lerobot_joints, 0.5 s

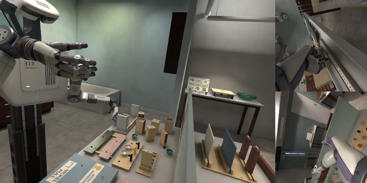R joints 53 18 -27 137 27 -89 146, 499 -18 566, 44 89 12, 83 -35 -43, 96, tips 15 -12 123, 21 106 124, 4 106 125, -13 107 122, -28 104 102. L joints -40 14 61 89 106 -83 -172, 193 541 44, 84 22 -49, -21 97 7, 6, tips 15 -34 124, 24 -56 126, 6 -54 125, -10 -43 57, -22 -41 51. Torso joints 803. Base. Camera 878 -285 579, -55 80 -24, 80 59 11
{"right_j1.pos": 53.4, "right_j2.pos": 17.6, "right_j3.pos": -27.4, "right_j4.pos": 137.4, "right_j5.pos": 27.4, "right_j6.pos": -89.2, "right_j7.pos": 145.6, "right_grip.pos": 100, "right_thumb_x.pos": 14.9, "right_thumb_y.pos": -12.0, "right_thumb_z.pos": 123.1, "right_index_x.pos": 21.1, "right_index_y.pos": 105.7, "right_index_z.pos": 124.2, "right_middle_x.pos": 3.9, "right_middle_y.pos": 106.3, "right_middle_z.pos": 125.3, "right_ring_x.pos": -12.6, "right_ring_y.pos": 106.7, "right_ring_z.pos": 121.6, "right_little_x.pos": -28.1, "right_little_y.pos": 104.4, "right_little_z.pos": 102.2, "left_j1.pos": -40.4, "left_j2.pos": 13.9, "left_j3.pos": 60.8, "left_j4.pos": 89.4, "left_j5.pos": 106.3, "left_j6.pos": -82.8, "left_j7.pos": -171.7, "left_grip.pos": 6, "left_thumb_x.pos": 14.6, "left_thumb_y.pos": -33.8, "left_thumb_z.pos": 124.3, "left_index_x.pos": 23.8, "left_index_y.pos": -55.9, "left_index_z.pos": 125.9, "left_middle_x.pos": 6.1, "left_middle_y.pos": -53.7, "left_middle_z.pos": 124.8, "left_ring_x.pos": -10.2, "left_ring_y.pos": -43.0, "left_ring_z.pos": 57.0, "left_little_x.pos": -21.9, "left_little_y.pos": -41.4, "left_little_z.pos": 51.3, "t1.pos": 802.6, "forward.pos": 0.0, "left.pos": 0.0, "turn_left.pos": 0.0}

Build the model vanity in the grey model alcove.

{"right_j1.pos": 53.3, "right_j2.pos": 17.6, "right_j3.pos": -27.4, "right_j4.pos": 137.3, "right_j5.pos": 27.4, "right_j6.pos": -89.2, "right_j7.pos": 145.6, "right_grip.pos": 100, "right_thumb_x.pos": 14.9, "right_thumb_y.pos": -12.0, "right_thumb_z.pos": 123.1, "right_index_x.pos": 21.1, "right_index_y.pos": 105.6, "right_index_z.pos": 124.3, "right_middle_x.pos": 3.9, "right_middle_y.pos": 106.3, "right_middle_z.pos": 125.3, "right_ring_x.pos": -12.6, "right_ring_y.pos": 106.7, "right_ring_z.pos": 121.6, "right_little_x.pos": -28.1, "right_little_y.pos": 104.3, "right_little_z.pos": 102.2, "left_j1.pos": -40.1, "left_j2.pos": 13.9, "left_j3.pos": 60.6, "left_j4.pos": 89.0, "left_j5.pos": 106.2, "left_j6.pos": -82.8, "left_j7.pos": -172.0, "left_grip.pos": 6, "left_thumb_x.pos": 14.1, "left_thumb_y.pos": -32.7, "left_thumb_z.pos": 124.3, "left_index_x.pos": 23.8, "left_index_y.pos": -56.4, "left_index_z.pos": 125.8, "left_middle_x.pos": 6.1, "left_middle_y.pos": -54.1, "left_middle_z.pos": 124.7, "left_ring_x.pos": -10.3, "left_ring_y.pos": -43.1, "left_ring_z.pos": 57.1, "left_little_x.pos": -21.2, "left_little_y.pos": -40.5, "left_little_z.pos": 52.1, "t1.pos": 802.6, "forward.pos": 0.0, "left.pos": -0.1, "turn_left.pos": 0.0}
